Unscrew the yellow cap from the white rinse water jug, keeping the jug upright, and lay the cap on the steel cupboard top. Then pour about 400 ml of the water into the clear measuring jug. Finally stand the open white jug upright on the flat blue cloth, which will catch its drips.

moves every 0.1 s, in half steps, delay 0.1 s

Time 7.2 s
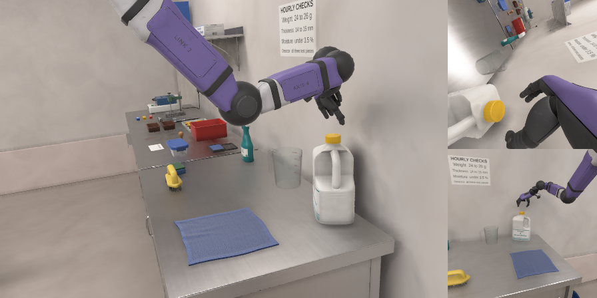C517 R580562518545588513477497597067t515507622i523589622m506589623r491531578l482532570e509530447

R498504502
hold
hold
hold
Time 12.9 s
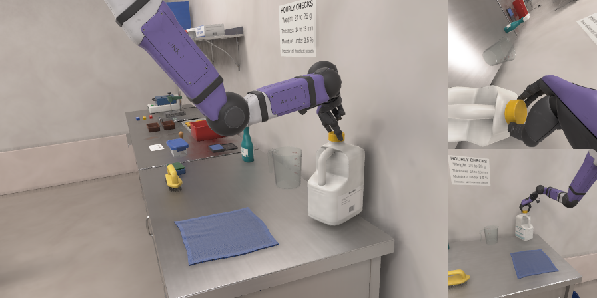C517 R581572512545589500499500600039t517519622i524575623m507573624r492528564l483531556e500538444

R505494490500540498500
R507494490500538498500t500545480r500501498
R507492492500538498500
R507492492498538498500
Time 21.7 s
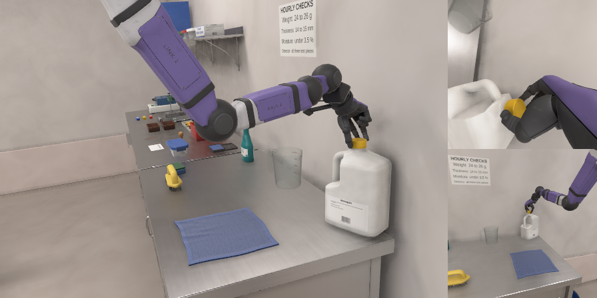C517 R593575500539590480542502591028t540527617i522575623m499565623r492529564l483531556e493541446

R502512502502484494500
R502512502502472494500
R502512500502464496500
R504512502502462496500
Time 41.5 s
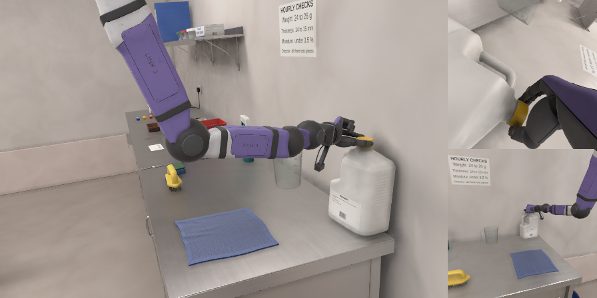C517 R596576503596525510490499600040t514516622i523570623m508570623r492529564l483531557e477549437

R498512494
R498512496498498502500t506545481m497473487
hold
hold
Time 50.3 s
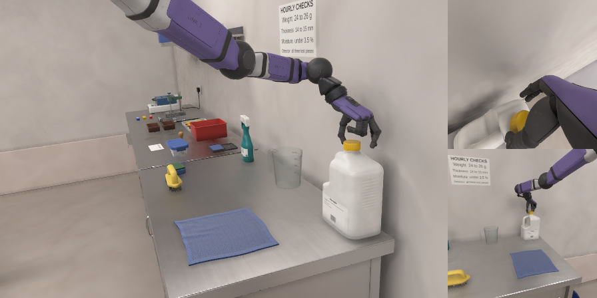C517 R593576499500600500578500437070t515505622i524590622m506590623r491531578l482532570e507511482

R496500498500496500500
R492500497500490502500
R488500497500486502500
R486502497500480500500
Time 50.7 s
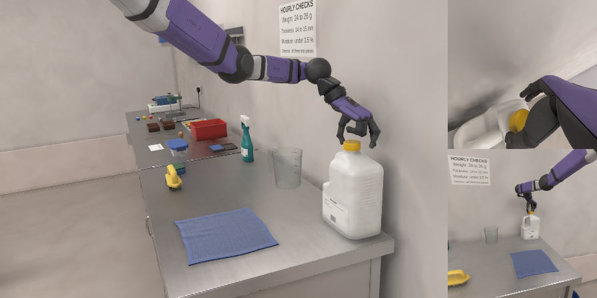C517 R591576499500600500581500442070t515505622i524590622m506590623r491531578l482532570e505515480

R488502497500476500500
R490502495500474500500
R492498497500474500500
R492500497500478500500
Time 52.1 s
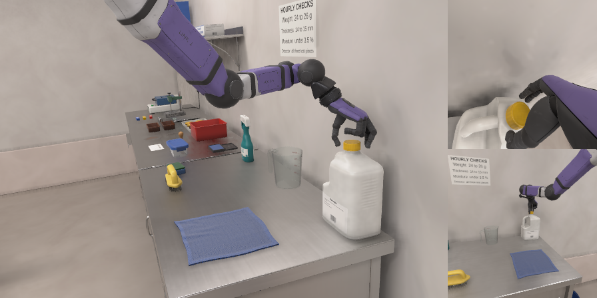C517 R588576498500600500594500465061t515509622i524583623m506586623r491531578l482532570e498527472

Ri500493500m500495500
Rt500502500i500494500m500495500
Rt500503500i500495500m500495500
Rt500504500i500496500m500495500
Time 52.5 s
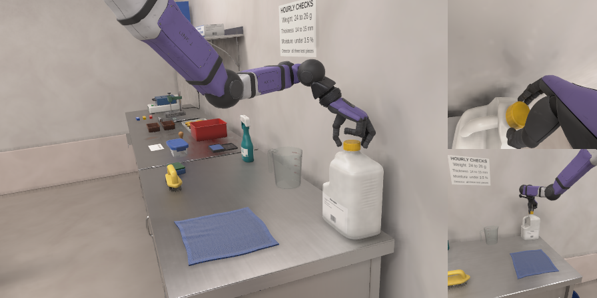C517 R588576498500600500594500465052t515511622i524576623m506581623r491531578l482532570e498527472

Rt499505500i500497500m500495500
Rt499505500i500501500m500495500
Rm500495500
Rt500499500m500495500
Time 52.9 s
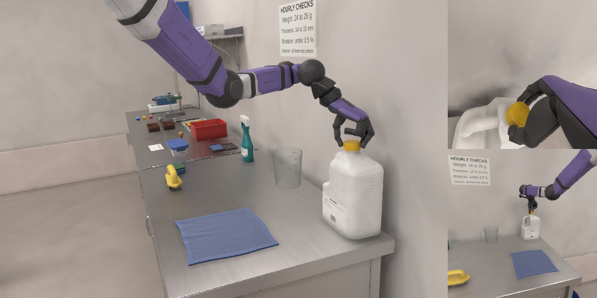C517 R588576498500600500594500465044t515515622i524574623m506574623r491531578l482532570e498527472

Rt501507499i500497500m500497499r500500499
Rt501516497i499493500m500493498r500499496l501500497
Rt502523494i499490498m500490496l502499496
Rr500499496
Rt501522494i499489498m500487496r500499496l502499496
Rr500499496l501499496
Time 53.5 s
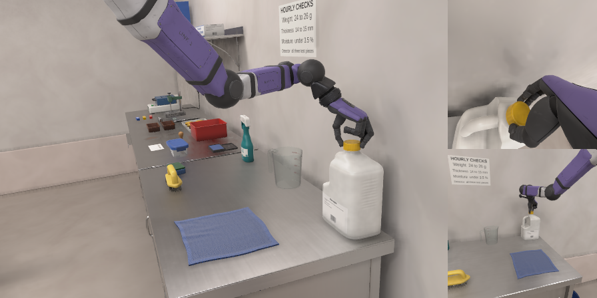C517 R588576498500600500594500465040t515518622i524572622m506574623r492530574l483531566e498527472

Rr500499496l501499496
R500500500500498500500r500499496l501499496
R500504500500484500500r500499496l501500497
R502506500502470500500r500499496
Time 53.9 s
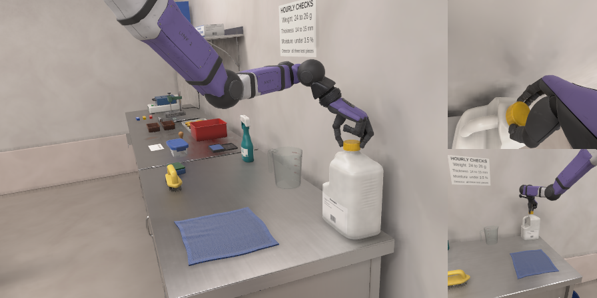C517 R588576498500600500595500469040t515518622i524572623m507573623r492529570l484530560e497528471

R500506500502456500500m499488497r500499496l500501498
R500506502500446500500
R496506502500448500500t502523495r500500496l500501499
R498506502500454500500
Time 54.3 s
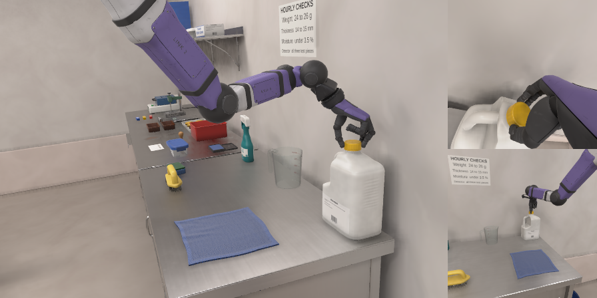C517 R588576498500600500600500501040t514517622i523571623m506573623r492528567l483531558e493536461

R498506502502458500500
R496506504502458502500
R492506501502462502500r500500497l501500500
hold
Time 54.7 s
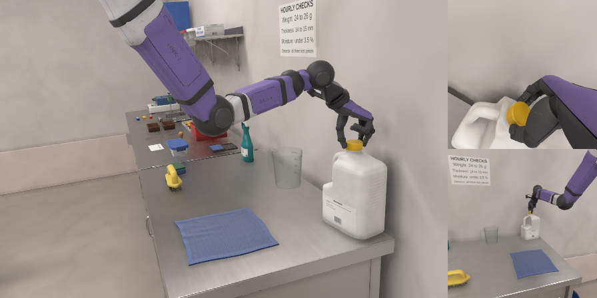C517 R589576498501600500596499529040t515518622i524572623m506574623r492528565l483531557e490541452

R492508499500492502500
R494508502
hold
R496508500500496502500
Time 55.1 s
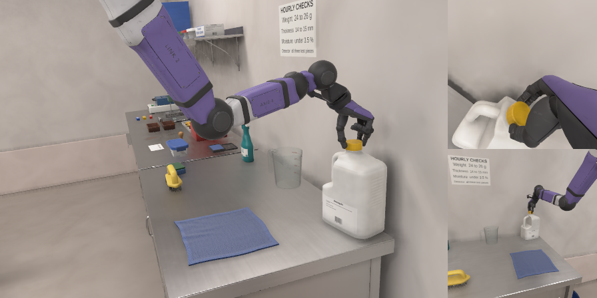C517 R588576498501600500595499533040t515518622i524572623m506574623r492528565l484531556e490541451

R498506500500482502500
R500504500502472502500
R498504500502466502500
R496504500500464500500
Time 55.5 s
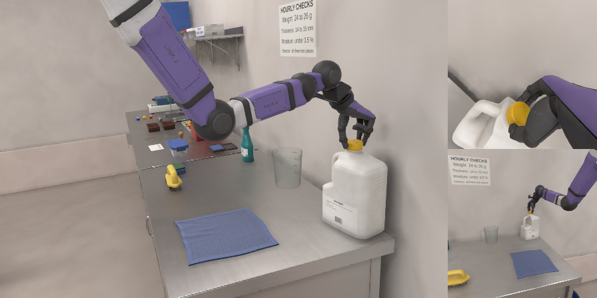C517 R589576498500600500589500545040t516518622i524572623m506573623r492528565l484531556e491541448

R496504500500462500500
R496504500502456502500
R498504500502450504500
R496504500502444502500
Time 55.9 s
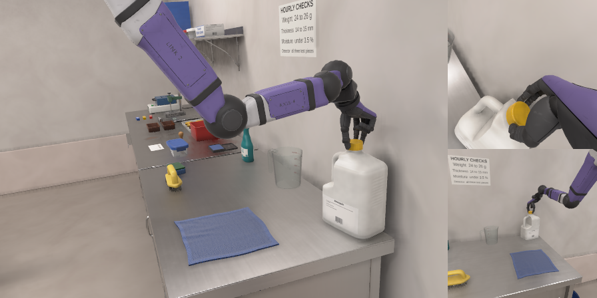C517 R589576498501600500570500572040t515518622i524572623m506574623r492528565l484531556e502537442

R496504500500434502500
R496504500500424502500
R496502500500426504500
R494502498502436504500
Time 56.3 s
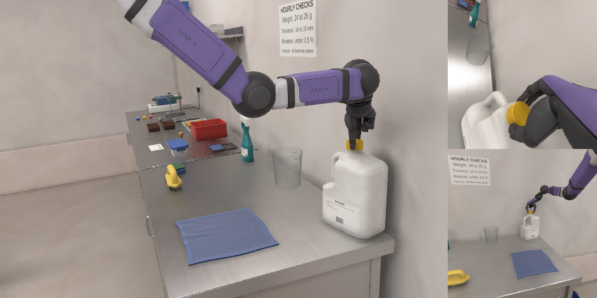C517 R589576498501600499527500596040t515518622i524572623m506574623r492528564l484531556e519523440

R494502500502446502500
R496502500500464502500
hold
hold
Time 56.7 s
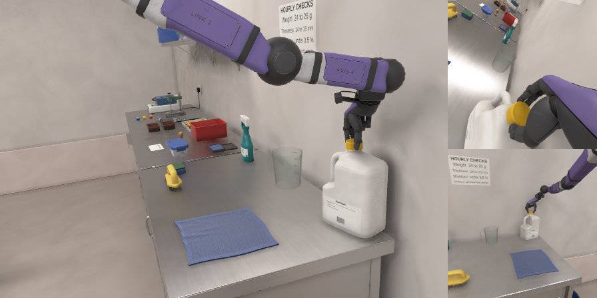C517 R588575498500600500501500600040t515518622i524572623m506573623r492528564l484531556e529510441

R496504500500500500500
hold
hold
R498504500
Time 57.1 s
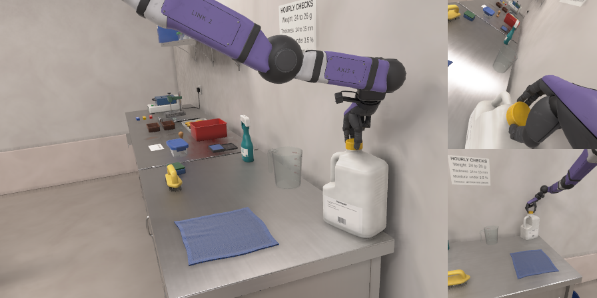C517 R588575498500600500501500600040t514518622i524572623m506573623r492528564l484531556e529510441

R498502500t501517496i499492499m500490497
Rt500506499i500497500m500497499r500500499
Rt500499500i500501500m500501500r500500499l500500499
Rt501498500i500502500m500502500r499500500l499500500
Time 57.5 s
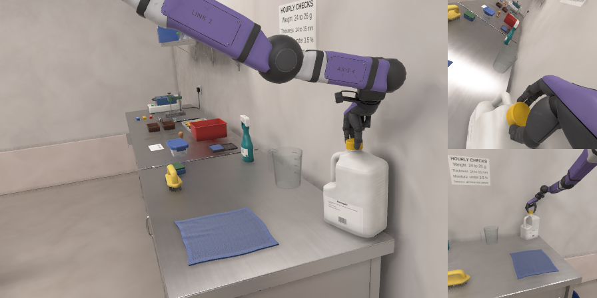C517 R588575498500600500501500600042t514516622i524572623m505574623r492528565l483531556e529510441

Rt501498500i500504500m500504500r499500500l500500501
Rt501496500i500505500m500504500r501500500l500500501
Rt500490500i500513500m500512500r500500504l501500505
Rt500489500i500514500m501516499r500502509l500500509
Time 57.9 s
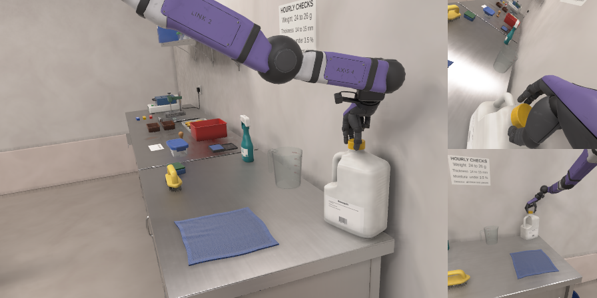C517 R588576498500600500501500600053t515512622i524579623m505581623r492528566l483531557e528511441

Ri500512500m501511500l500500507
Rm501504500r499501505l499501509
R502500500500502500500m500499500r499501503
R506498502500514500500r500501503l500501505
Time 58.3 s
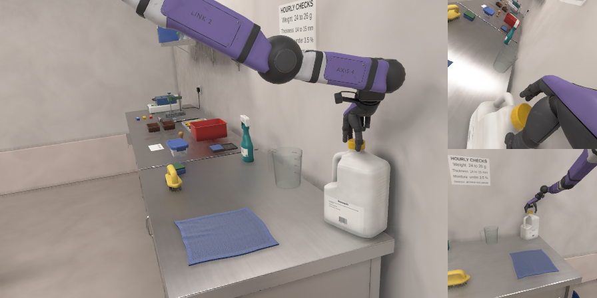C517 R588576498500600500501500600073t515504622i524591623m506592623r491530575l482531567e528511441

R510496503500528500500r500501503
R508498503500546500500l500501502
R504500500500560500500l500501502
R498502500500566500500
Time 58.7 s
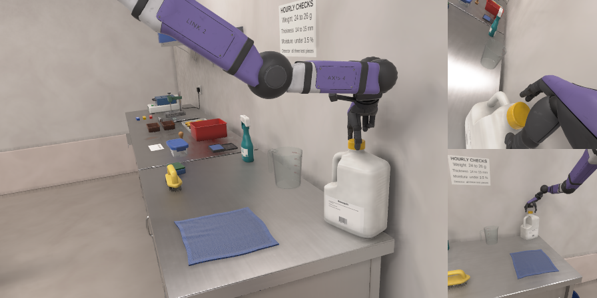C517 R590575498500600500531500595072t515504622i524591623m506591623r491531578l482532570e519523440

R500502500500564498500
R502500500500562498500
R500500500498560500500
R500500500498554500500
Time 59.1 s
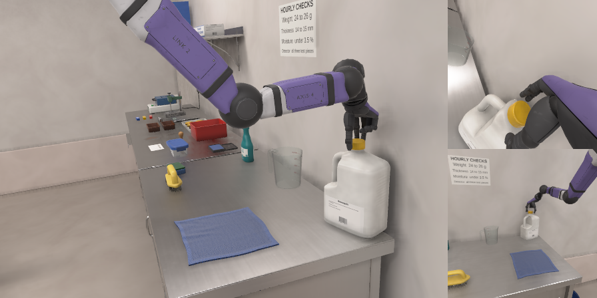C517 R590575498500600500566500576072t515504622i524591623m506591623r491531579l482532570e507533441

R500502500498544498500
R500502498498538498500
R500500498498534498500
R500500498498534500500
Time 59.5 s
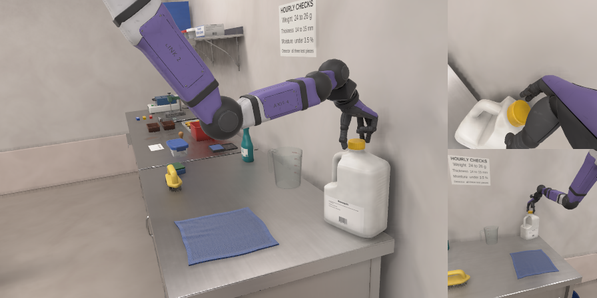C517 R590575498500600501587500549072t515504622i524591623m506591623r491531579l482532570e494541446

R500502498498534500500
R500502500498534500500
R500504498498538498500
R502502500496540498500
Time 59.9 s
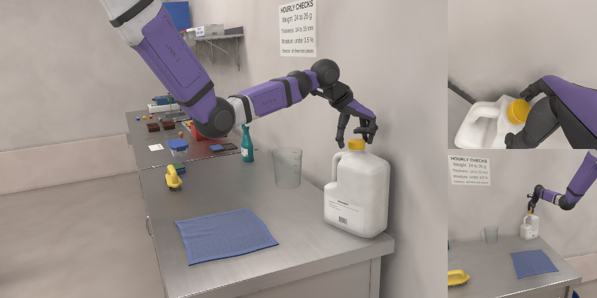C517 R590575498500600501596500529072t515504622i524591623m506591623r491531579l482532570e492541451

R500502500496542500500
R502500500496542502500
R502502498496548502500
R502500500496566500500
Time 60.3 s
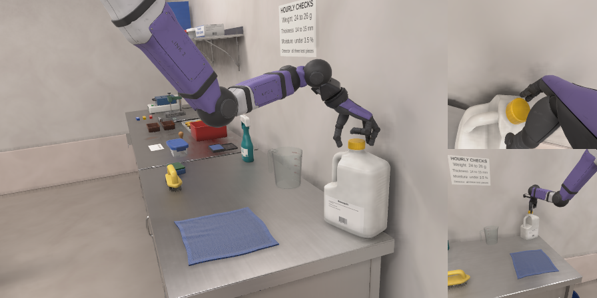C517 R590575498500600501600500498072t515504622i524591623m506591623r491531579l482532570e493536461

R498500500496576500500
R498496500496554500500
hold
hold
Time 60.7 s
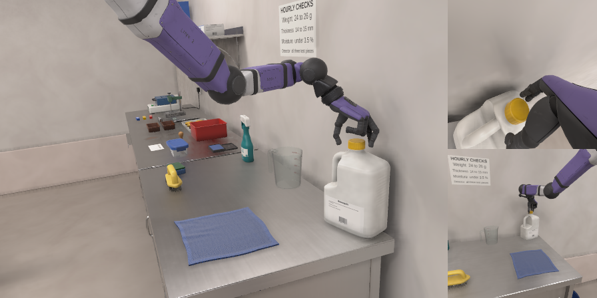C517 R590575498500600501591500458072t515504622i524591623m506591623r491531579l482532570e500525474

R502500500
R502500500498502500500
R504500500498512500500
R506500502500522500500
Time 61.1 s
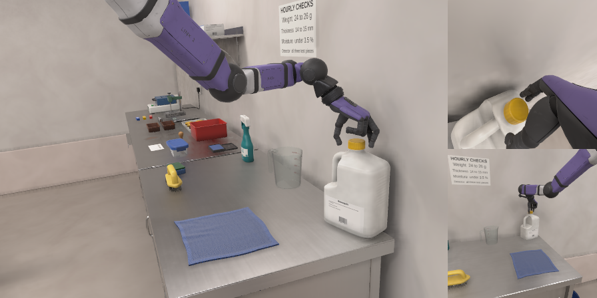C517 R590575498500600500589500455072t515504622i524591623m506591623r491531579l482532570e501523475

R508500505500528500500
R508502503500528500500
R506500502500520500500
R504500500500514500500
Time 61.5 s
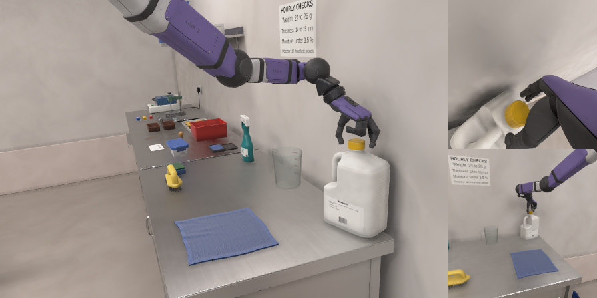C517 R591575498500600500580500440072t515504622i524591623m506591623r491531579l482532570e505516480

hold
hold
hold
Rt500505500i500495500m500495500
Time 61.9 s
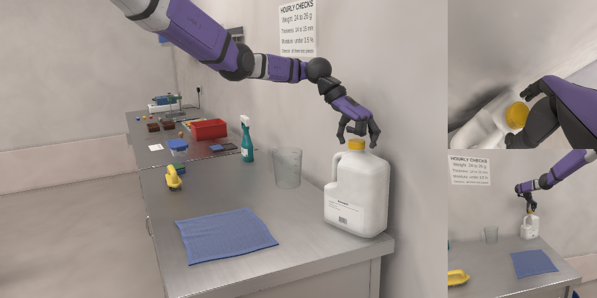C517 R592575498500600500578500437072t515504622i524591623m506591623r491531579l482532570e506512482

hold
Ri500494500m500495500
Rt500503500i500494500m500495500
Ri500493500m500495500
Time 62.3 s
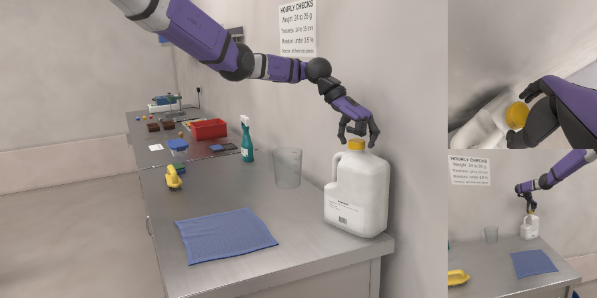C517 R592575498500600500578500437062t515508622i524585623m506586623r491531579l482532570e506512482

Rt500502500i500493500m500495500
Rt500503500i500494500m500495500
Rt500504500i500495500m500495500
Rt500504500i500495500m500495500
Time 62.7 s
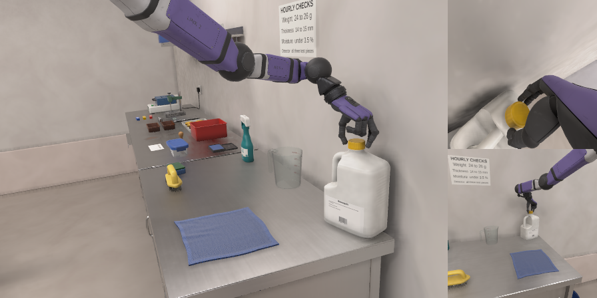C517 R592575498500600500578500437050t515512622i524576623m506579623r491531579l482532570e506512482

Rt500504500i500496500m500495500
Rt500504500i500496500m500495500
Rt500504500i500501500m500495500
Rt500499500m500495500
Rt501508499i500496500m500497499r500500498l500500499
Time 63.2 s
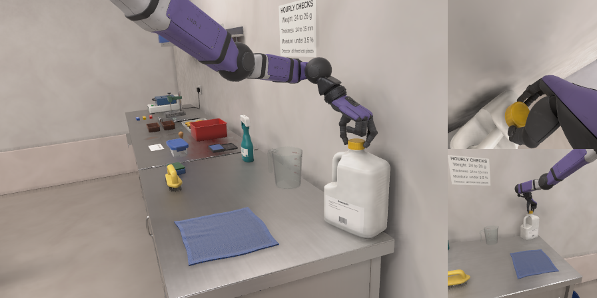C517 R592575498500600500578500437043t515515622i524574623m506573623r491531579l482532570e506512482

Rt501516497i499492499m500493498r500499496l501499497
Rt502524494i499489498m500490496l502499496
Rr500499496l502499496
Rt502523494i499488498m500488496r500499496l502500496
Rr500499496l501499496
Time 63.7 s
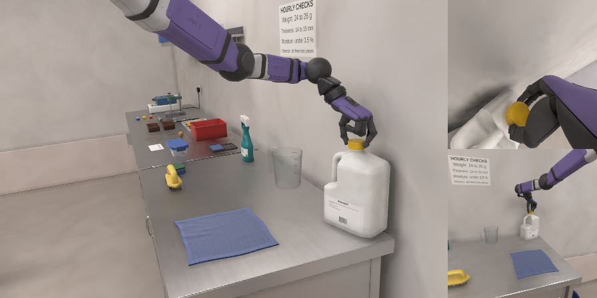C517 R592575499500600500578500437040t515517622i524572623m506573623r492530574l483531565e506512482

Rt501522495r500499496l501499496
Rr500499496l501499496
R500500500500492500500r500499496
R500500502500478500500r500499496l500500498
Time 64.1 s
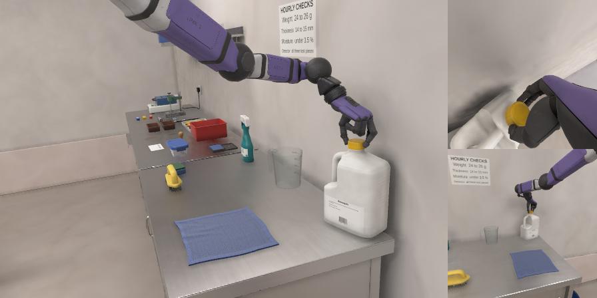C517 R592575498500600500579500438040t515517622i524572623m506573623r492529570l484530560e506513481

R500502502500464500500r500499496
R500502502500454500500
R500502502500440502500r500500496l500501499
R502502504502424502500
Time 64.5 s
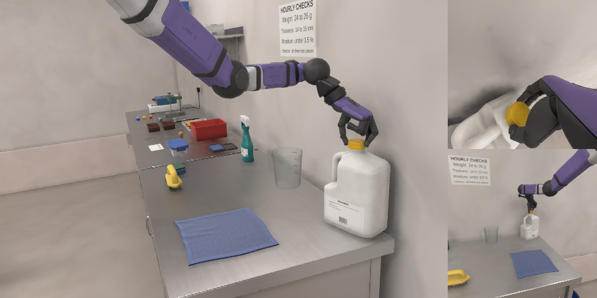C517 R592575499500600500592500460040t515517622i524572623m506573623r492528567l483530558e502522476

R500502504502422500500
R496502502502436500500
R498502504502448500500
R498502504502452500500
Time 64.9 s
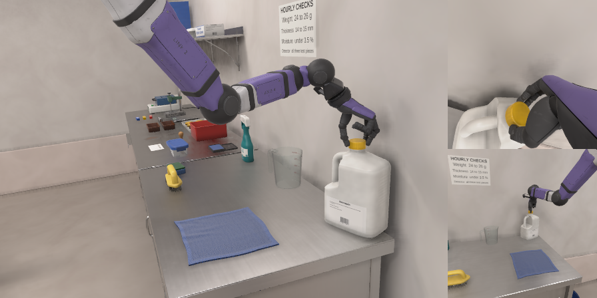C517 R592575499500600500600500509040t514517622i524571623m506573623r492528565l483531557e495535462

R498502502502456500500t503523494r500501498l501500500
R496502504502460500500
R496502502502462500500
R496502502502464502500
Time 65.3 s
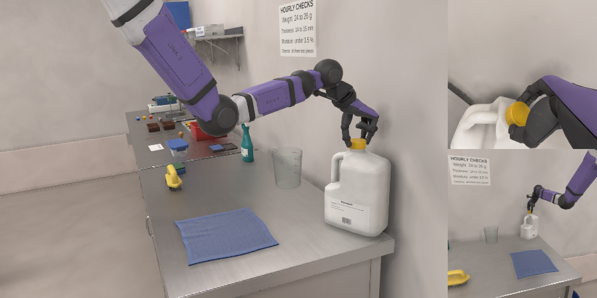C517 R592575499501600499591499541040t515517622i524572623m506573623r492529565l483531556e494540450

R498502502502464502500
R498502502502460502500
R498502500502454502500
R498502502502452502500
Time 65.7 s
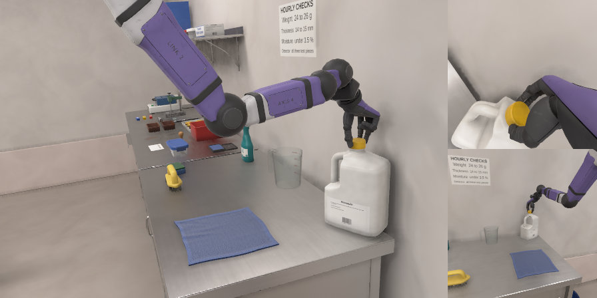C517 R592575499501600499576500565040t515517622i524572623m506573623r492529564l483531556e501537444

R496502502502448502500
R496502502502436502500
R496502500500424502500
R494500502500430502500
